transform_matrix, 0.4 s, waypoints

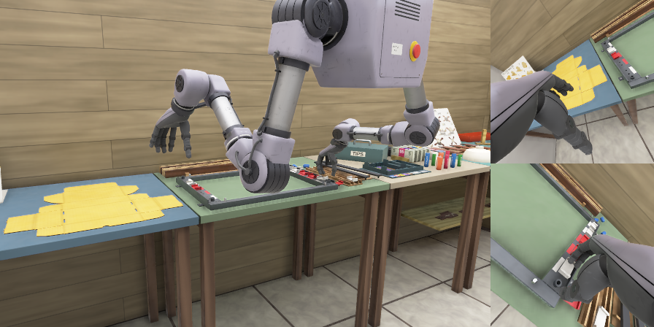R 418 -453 67, -8 0 -100, 99 -12 -8, 49, tips 15 14 124, 23 79 125, 5 79 125, -11 40 65, -27 38 59. L 430 300 256, 0 0 -100, -100 0 0, 96, tips 15 12 123, 26 -105 124, 5 -106 125, -16 -106 122, -40 -102 103. Base. Camera -495 871 462, 72 -66 -22, -67 -74 0
right matrix: 0.118 0.990 -0.079 0.418 0.993 -0.118 0.002 -0.453 -0.007 -0.079 -0.997 0.067; gripper: 0.049; thumb: 0.015 0.014 0.124; index: 0.023 0.079 0.125; middle: 0.005 0.079 0.125; ring: -0.011 0.040 0.065; little: -0.027 0.038 0.059
left matrix: 0.000 -1.000 0.000 0.430 -1.000 0.000 -0.001 0.300 0.001 0.000 -1.000 0.256; gripper: 0.096; thumb: 0.015 0.012 0.123; index: 0.026 -0.105 0.124; middle: 0.005 -0.106 0.125; ring: -0.016 -0.106 0.122; little: -0.040 -0.102 0.103
base: 0.000 0.000 0.000

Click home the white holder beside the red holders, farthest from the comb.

right matrix: 0.132 0.989 -0.069 0.412 0.991 -0.132 0.007 -0.451 -0.002 -0.069 -0.998 0.068; index: 0.024 0.079 0.125; ring: -0.012 0.041 0.065; little: -0.027 0.038 0.060
left matrix: 0.000 -1.000 0.000 0.430 -1.000 0.000 0.000 0.300 0.000 0.000 -1.000 0.255
